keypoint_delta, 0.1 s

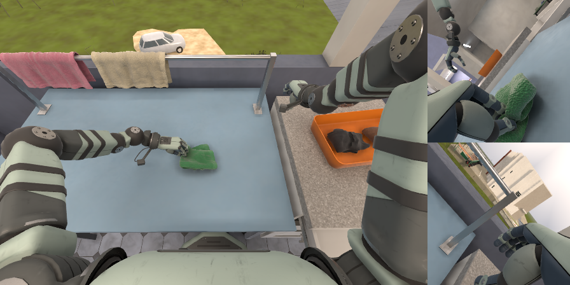R 263 457 473, 0 96 30, 1 -30 96, 50, tips 12 8 104, 18 70 106, 3 70 105, -10 71 102. L -121 644 355, 47 88 0, -88 47 1, 4, tips 14 -26 105, 19 -43 106, 3 -42 107, -11 -39 102. Base. Head 0 57. Camera 1476, 0 84 54, 100 0 0

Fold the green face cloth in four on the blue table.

R500500500t500500500r500500500 L484508500507497501499501501t505459477i495526485m502515490r500501500 B500500500
